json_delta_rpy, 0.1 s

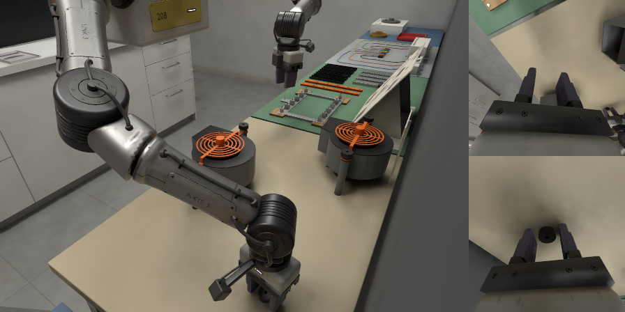R 581 -386 21, -1 0 -100, -98 21 1, 42. L 340 206 205, 0 0 -100, 84 -54 0, 38. Base. Camera 711 -693 535, -45 71 -54, 85 53 -1

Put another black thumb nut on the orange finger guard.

{"right": {"position": {"x": 0.2, "y": 0.5, "z": -1.5}}}
